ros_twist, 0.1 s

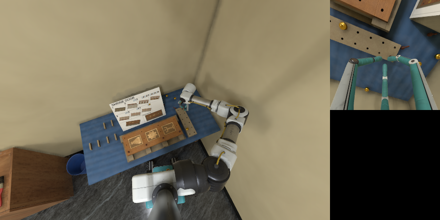R 577 -262 89, -1 0 -100, 99 11 -1, 19, tips 0 -17 199, 13 8 199, -14 8 199. Base. Camera 37 -18 1235, 43 -5 -90, -13 -99 0

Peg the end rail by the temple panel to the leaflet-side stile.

twist: {linear: {x: 0.030, y: 0.012, z: -0.057}, angular: {x: 0.00, y: 0.00, z: 0.00}}
gripper: {position: 0.020}
thumb: {thumb_x: 0.000, thumb_y: 0.000, thumb_z: 0.000}
index: {index_x: 0.000, index_y: 0.000, index_z: 0.000}
middle: {middle_x: 0.000, middle_y: 0.000, middle_z: 0.000}
cmd_vel: {linear: {x: 0.000, y: 0.000}, angular: {z: 0.00}}
